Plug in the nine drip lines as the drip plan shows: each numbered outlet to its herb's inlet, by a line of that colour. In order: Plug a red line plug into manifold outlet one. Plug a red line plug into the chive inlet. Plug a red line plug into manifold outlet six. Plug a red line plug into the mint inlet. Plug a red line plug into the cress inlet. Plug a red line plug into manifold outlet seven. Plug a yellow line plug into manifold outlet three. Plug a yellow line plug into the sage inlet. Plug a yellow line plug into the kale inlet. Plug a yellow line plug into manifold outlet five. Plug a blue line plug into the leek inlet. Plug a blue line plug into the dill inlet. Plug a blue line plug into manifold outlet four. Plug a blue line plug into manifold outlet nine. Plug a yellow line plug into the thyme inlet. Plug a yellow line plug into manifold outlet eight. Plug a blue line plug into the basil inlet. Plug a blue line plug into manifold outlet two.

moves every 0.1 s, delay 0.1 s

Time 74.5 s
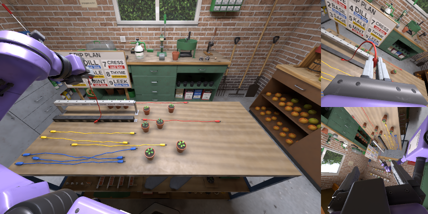C542 R604512269435551556463544418094e632561207 L426545353496551586594474520013e374570274 E515542

L444448490530496515500e489521456
L443447490530495517500e494519458
L443447489529493518500
L446449488527493518500
L451454489524493517500
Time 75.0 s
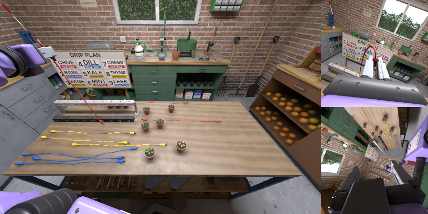C542 R604511269435551556463544418094e632561207 L403523349483509598598488518013e370578257 E515542

R500500500 L461463491519494514500
L471473494514495510500
L483484496508497506500
hold
hold
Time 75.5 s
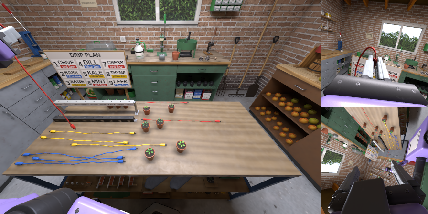C542 R604511269435551556463544418094e632561207 L389510346477483596597500523013e370583250 E515542

hold
hold
hold
hold
hold
